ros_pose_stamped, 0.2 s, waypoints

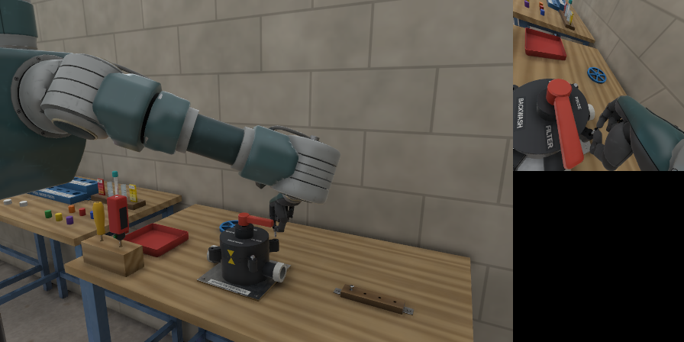R 581 -209 122, -8 8 -99, 71 71 0, 0, tips 17 35 106, 19 55 108, 7 45 67, -10 41 60, -21 41 54. Base. Camera -266 -640 538, 84 49 -24, 50 -87 -1
pose: {position: {x: 0.5809, y: -0.2093, z: 0.1223}, orientation: {x: -0.383, y: -0.922, z: -0.021, w: 0.051}}
gripper: {position: 0.0003}
thumb: {thumb_x: 0.0175, thumb_y: 0.0346, thumb_z: 0.1061}
index: {index_x: 0.0187, index_y: 0.0551, index_z: 0.1078}
middle: {middle_x: 0.0067, middle_y: 0.0445, middle_z: 0.0666}
ring: {ring_x: -0.0096, ring_y: 0.0411, ring_z: 0.0598}
little: {little_x: -0.0214, little_y: 0.0407, little_z: 0.0539}
base: {forward: 0.0000, left: 0.0000, turn_left: 0.000}

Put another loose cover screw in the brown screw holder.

pose: {position: {x: 0.5805, y: -0.2194, z: 0.1420}, orientation: {x: -0.407, y: -0.912, z: -0.022, w: 0.051}}
gripper: {position: 0.0000}
thumb: {thumb_x: 0.0174, thumb_y: 0.0371, thumb_z: 0.1056}
index: {index_x: 0.0187, index_y: 0.0525, index_z: 0.1063}
middle: {middle_x: 0.0067, middle_y: 0.0436, middle_z: 0.0676}
ring: {ring_x: -0.0097, ring_y: 0.0410, ring_z: 0.0603}
little: {little_x: -0.0209, little_y: 0.0400, little_z: 0.0545}
